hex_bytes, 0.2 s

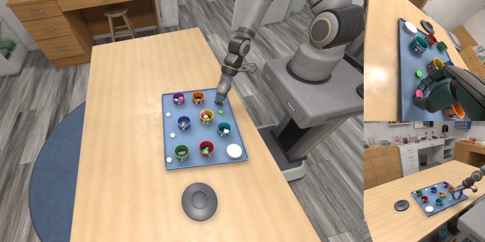R 133 583 520, 1 100 1, -61 1 -79, 13, tips 13 27 104, 20 54 105, 5 52 105. Base. Camera 606, -5 81 59, 100 6 0

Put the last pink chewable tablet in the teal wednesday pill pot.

8F19A274A7EE7FD7C8FFF8008008008027F18018007EF7FC800800800
